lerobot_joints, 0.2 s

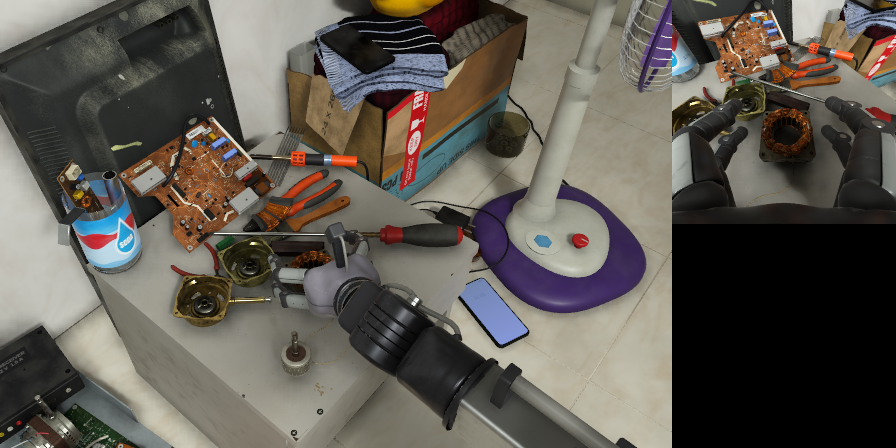R joints -86 107 107 -33 -35 129, 189 888 70, 37 80 -48, 91 -42 0, 90, tips 18 -53 146, 18 53 147, -18 53 147, -18 -53 147. Torso joints 177. Camera -227 496 758, 52 44 -73, 65 -76 0
{"j1.pos": -86.1, "j2.pos": 106.8, "j3.pos": 106.8, "j4.pos": -33.4, "j5.pos": -34.7, "j6.pos": 128.6, "grip.pos": 71, "thumb_x.pos": 18.4, "thumb_y.pos": -52.7, "thumb_z.pos": 146.4, "index_x.pos": 18.4, "index_y.pos": 52.9, "index_z.pos": 147.0, "middle_x.pos": -18.4, "middle_y.pos": 52.9, "middle_z.pos": 147.0, "ring_x.pos": -18.4, "ring_y.pos": -52.9, "ring_z.pos": 147.0, "t1.pos": 176.5}

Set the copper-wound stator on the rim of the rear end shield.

{"j1.pos": -85.3, "j2.pos": 116.1, "j3.pos": 116.1, "j4.pos": -28.0, "j5.pos": -38.1, "j6.pos": 124.0, "grip.pos": 71, "thumb_x.pos": 18.4, "thumb_y.pos": -52.5, "thumb_z.pos": 146.7, "index_x.pos": 18.4, "index_y.pos": 53.3, "index_z.pos": 146.9, "middle_x.pos": -18.4, "middle_y.pos": 53.3, "middle_z.pos": 146.9, "ring_x.pos": -18.4, "ring_y.pos": -53.2, "ring_z.pos": 146.9, "t1.pos": 176.5}
